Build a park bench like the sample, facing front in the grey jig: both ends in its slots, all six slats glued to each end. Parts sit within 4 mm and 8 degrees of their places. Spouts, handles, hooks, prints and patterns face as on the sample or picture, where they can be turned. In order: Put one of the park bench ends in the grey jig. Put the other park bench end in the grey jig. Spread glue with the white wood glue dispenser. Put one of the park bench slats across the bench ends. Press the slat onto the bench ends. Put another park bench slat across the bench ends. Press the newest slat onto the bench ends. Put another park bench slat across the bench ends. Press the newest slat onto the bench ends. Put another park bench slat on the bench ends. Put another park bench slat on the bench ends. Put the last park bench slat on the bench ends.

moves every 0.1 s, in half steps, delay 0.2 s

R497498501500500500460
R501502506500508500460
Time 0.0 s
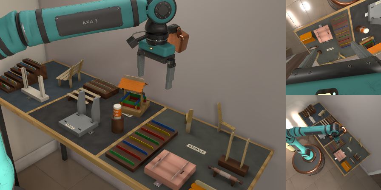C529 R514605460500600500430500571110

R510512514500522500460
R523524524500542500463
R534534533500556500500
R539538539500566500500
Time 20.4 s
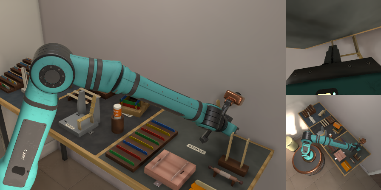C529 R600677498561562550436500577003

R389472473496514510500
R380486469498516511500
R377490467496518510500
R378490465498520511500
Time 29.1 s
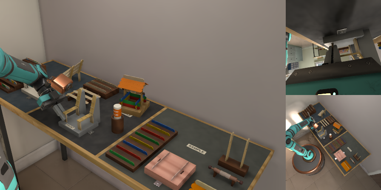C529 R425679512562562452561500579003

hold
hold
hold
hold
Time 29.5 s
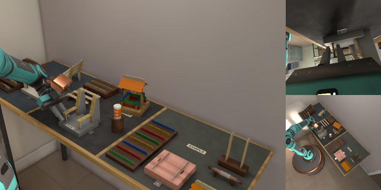C529 R425679511562562452561500579020

hold
hold
R480490513
R464478527
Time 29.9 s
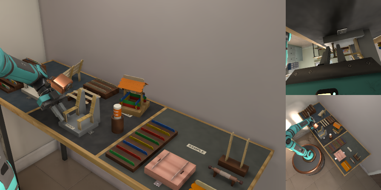C529 R425679511562562452561500579020

R457456530499500502500
R469438516501500506532
R495432482504496517500
R519438451507490526500
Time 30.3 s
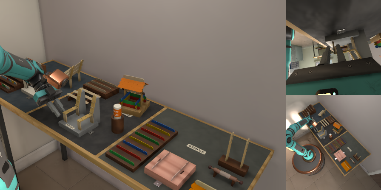C529 R420674516562562452561500579020

R538454429509486534500
R545466425513484536500
R555476431514484537500
R562476440514482537500
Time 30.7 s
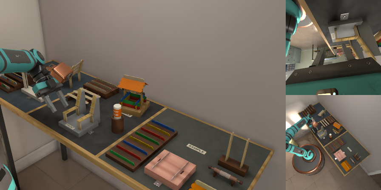C529 R423664508553574458555507583052

R569478454514482535500
R572476465515482533500
R578478478514482530500
R583478489515482528500
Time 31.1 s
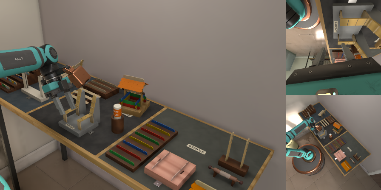C529 R434660498538587470544512589052

R590478500516482527500
R598480510516482527500
R603478517516484524500
R607480525516484524500
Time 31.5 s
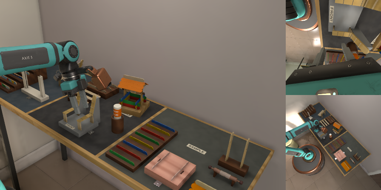C529 R449657496523596482532510594052

R607480530515484521500
R607482532517484522500
R595486529514486519500
R578496523512488515500
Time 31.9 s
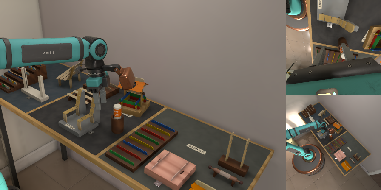C529 R468653501509599492521505598052

R550502515508492510500
R525502506
hold
hold
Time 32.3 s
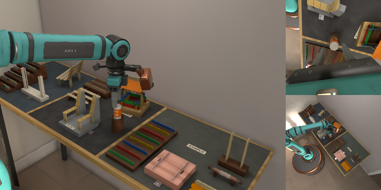C529 R481653505500600500514500599052

hold
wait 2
R497488501
R497484501
R497510501
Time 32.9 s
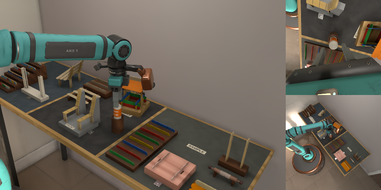C529 R481653505500600500514500599052

R498548499
R498568499
R498562499
R498550499
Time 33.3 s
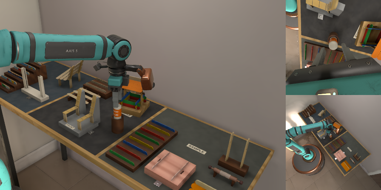C529 R481655506500600500514500599052

R498540499
R498526499
hold
hold
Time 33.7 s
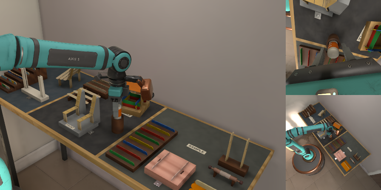C529 R481665506500600500514500599052

hold
R498498499500500500475
hold
hold
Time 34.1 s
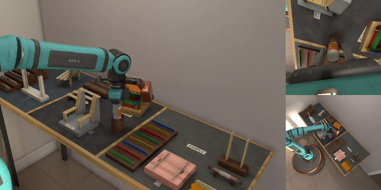C529 R481667506500600500514500599052

hold
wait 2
R498472499
R498444499
R497416498503500499500
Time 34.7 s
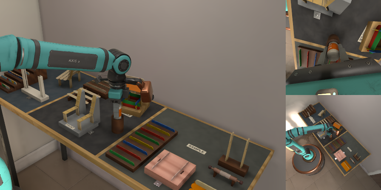C529 R481667506500600500514500599031

R489410495504500498500
R464432486510500492500
R438464478519500486500
R417488471524500480500
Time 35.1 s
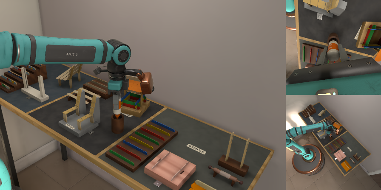C529 R480655505500600501514499599031

R407498467528500478500
R404500468528500478500
R405502466528498478500
R405502466528498478500
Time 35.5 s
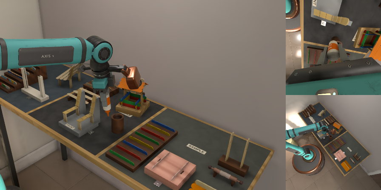C529 R468651501511599513513485598031

R405502466528500478500
R405500466528500478500
R408500466527500479500
R421500471525500483500
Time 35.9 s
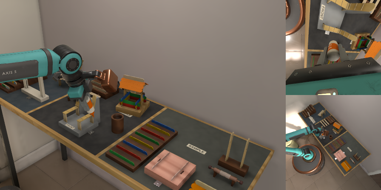C529 R451652495524592530509467594031

R438500478520500487500
R465500488
R484498495
hold
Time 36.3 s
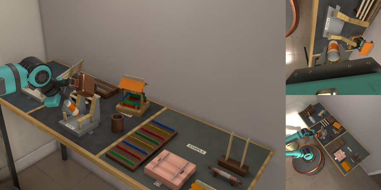C529 R437652490534583544505452588031

hold
hold
hold
hold
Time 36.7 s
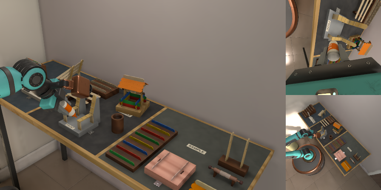C529 R435652489535582545504450587031

R501500503
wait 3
R509512513
R517524522501500498500
R518532521
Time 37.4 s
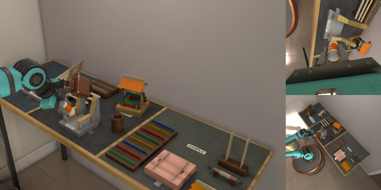C529 R435652489535582545504450587031

R510526511
R502508501
R501492503
R513488517
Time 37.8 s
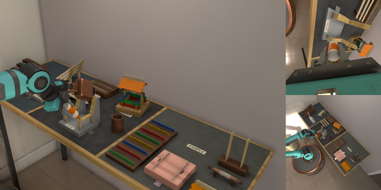C529 R437657492535582546504450587031

R525492532
R524506529
R514514516
R502504504500500500500
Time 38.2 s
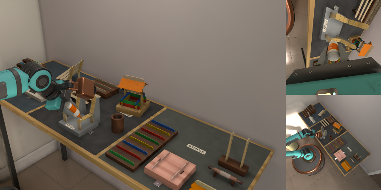C529 R439655494535582546504450586031

R501490503
R513488517
R526492530
R524506529
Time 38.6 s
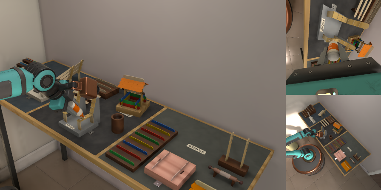C529 R441656496535582546504450586031

R514514516
R502504504
R500488500
R506474509
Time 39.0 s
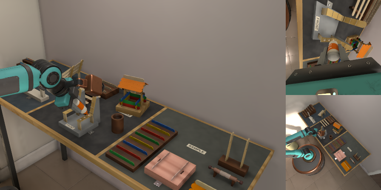C529 R444657501535582545504450587031

R514466519
R521476527
R520492524
R508498510
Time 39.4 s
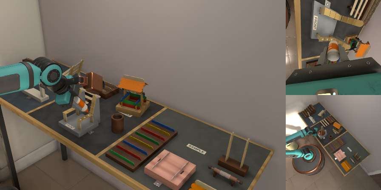C529 R445653502535582546504450587031

R494492491
R493472493
R499458502
R513466517
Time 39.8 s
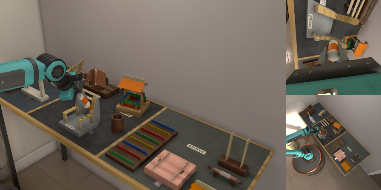C529 R447652505535582545504450587031

R518486521
R506496509
R494492491
R492472490
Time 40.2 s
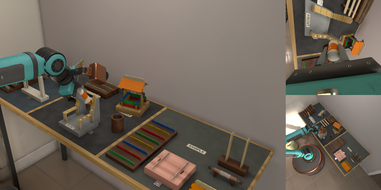C529 R448647506535582545504450587031

R502458501
R513466517
R517486522
R506496509
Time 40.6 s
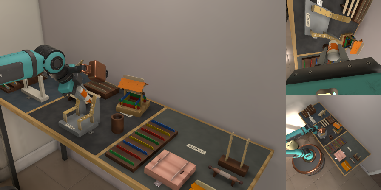C529 R448643505535582546504450586031

R492492490
R482482477
R480478476
R486480481
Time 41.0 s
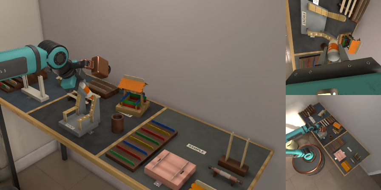C529 R449641507535582545504450587031

hold
hold
hold
hold
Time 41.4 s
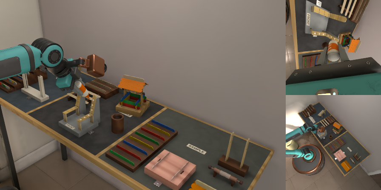C529 R446638504535582546504450587031

R482500517
R463502533
R444506552
R434506560
R436508564
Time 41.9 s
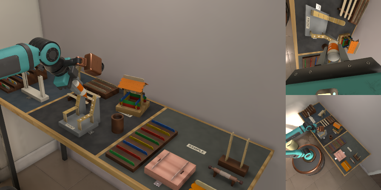C529 R443639507536582545504450587031

R448508560
R471510550
R493510541
hold
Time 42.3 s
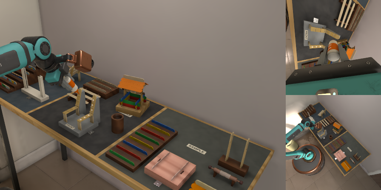C529 R432640518536582545504450587031

R497498501
R488504485
R485524479
R490538489
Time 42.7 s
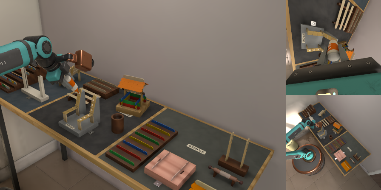C529 R432641521535582545504450587031

R503532507
hold
R498500499
R488504485
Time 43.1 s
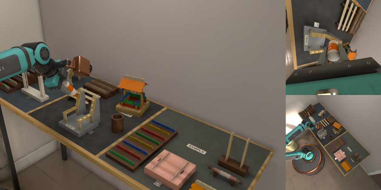C529 R431647520535582546504450587031

R483524478
R490536489
R504532505
hold
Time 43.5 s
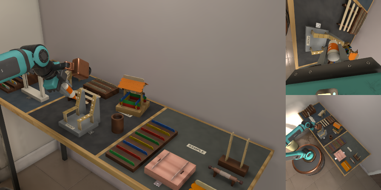C529 R429649518535582546504450587031

R498502499
R485500483
R478514472
R480526476
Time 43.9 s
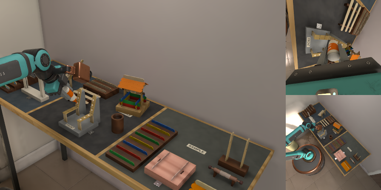C529 R430652518535582545504450587031

R488530485
hold
R498498499
R492488490
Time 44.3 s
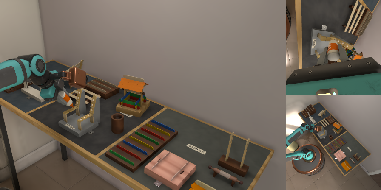C529 R427656514535582546504450586032

R480488476
R474498470
R481512478
R493510493
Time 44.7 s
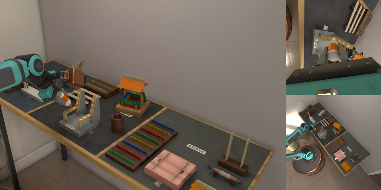C529 R425655512535582545504450587031

R498498499
R494488491
R480488476
R476498471
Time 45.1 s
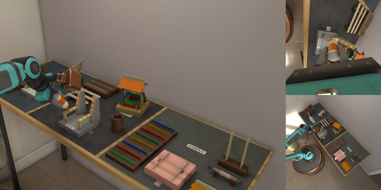C529 R424656510535582546504450587031

R481512478
R491512492
R497498501
R511482498
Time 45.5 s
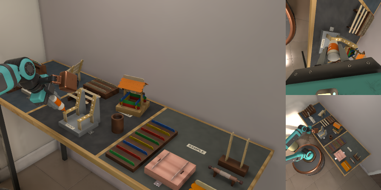C529 R420656506535582546504450586031

R534472491
R553468484
R561468479
R551474483
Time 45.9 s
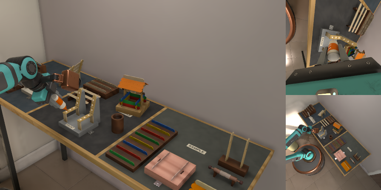C529 R424654505535582546504450587031

R531484489
R512494496
hold
hold
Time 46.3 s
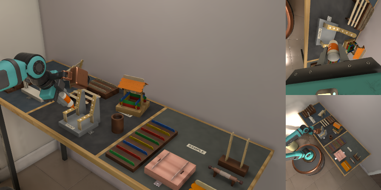C529 R431650502535582546504450587031

hold
R515486502496500502500
R531476503491500506500
R560474507483500513500
R578484507476500516500
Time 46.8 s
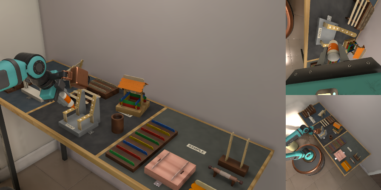C529 R432649502535582545504450587031

R595494508472500518500
R597498507472502518500
R597498507474502519500
R598498505472502518500
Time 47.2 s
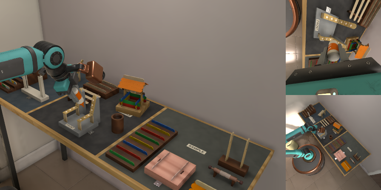C529 R444646503527590535507462592031

R597498504472500518500
R597496504472500518500
R596496506472500518500
R591502506474502519500
